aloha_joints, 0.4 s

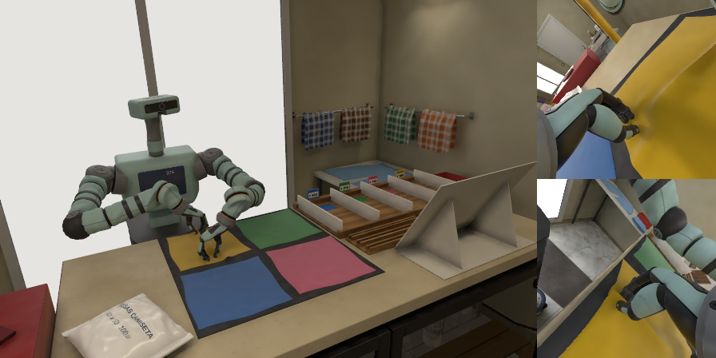R joints 77 35 -57 112 105 -79 21, 374 56 7, 0 0 -100, 1 100 0, 2, tips 13 35 102, 18 49 104, 4 50 104. L joints 75 30 -38 65 121 -100 -18, 570 49 7, 0 -1 -100, 1 100 -1, 12, tips 13 -29 104, 18 -52 105, 4 -55 105. Torso joints 264. Base. Camera 1586 -218 589, -86 41 -31, 44 90 -5
[1.305, 0.524, -0.672, 1.134, 2.119, -1.754, -0.312, 0.15, 0.013, -0.029, 0.104, 0.018, -0.052, 0.105, 0.004, -0.055, 0.105, 1.339, 0.615, -0.998, 1.959, 1.835, -1.379, 0.373, 0.02, 0.013, 0.035, 0.102, 0.018, 0.049, 0.104, 0.004, 0.050, 0.104, 0.264, 0.000, 0.000, 0.000]

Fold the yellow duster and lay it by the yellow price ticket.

[1.304, 0.523, -0.672, 1.132, 2.119, -1.754, -0.314, 0.00, 0.013, -0.034, 0.105, 0.018, -0.044, 0.106, 0.004, -0.047, 0.105, 1.339, 0.614, -0.999, 1.958, 1.835, -1.379, 0.372, 0.00, 0.014, 0.044, 0.099, 0.018, 0.042, 0.102, 0.004, 0.046, 0.103, 0.264, 0.000, 0.000, 0.000]
